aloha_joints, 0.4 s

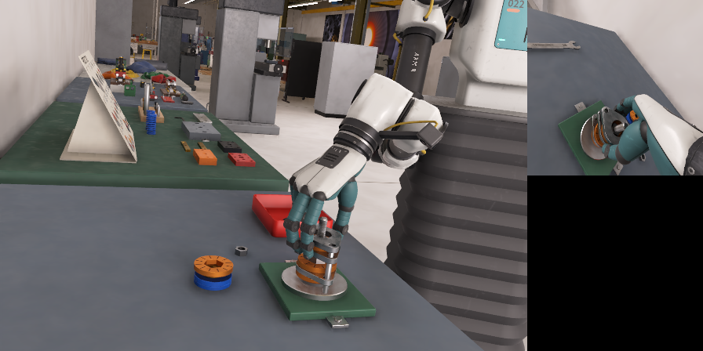R joints 17 4 94 -18 -81 36, 510 -314 78, -2 0 -100, 79 -61 -1, 51, tips 14 14 124, 24 80 125, 6 80 125, -10 43 56, -22 41 51. Torso joints 414. Base. Camera 1173 -292 333, -95 -17 -25, -20 97 11
[0.291, 0.062, 1.638, -0.322, -1.412, 0.623, 0.53, 0.014, 0.014, 0.124, 0.024, 0.080, 0.125, 0.006, 0.080, 0.125, -0.010, 0.043, 0.056, -0.022, 0.041, 0.051, 0.414, 0.000, 0.000, 0.000]

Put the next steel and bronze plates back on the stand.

[0.283, 0.062, 1.612, -0.325, -1.380, 0.635, 0.38, 0.016, 0.043, 0.118, 0.023, 0.066, 0.123, 0.005, 0.064, 0.121, -0.011, 0.042, 0.056, -0.021, 0.041, 0.051, 0.414, 0.000, 0.000, 0.000]
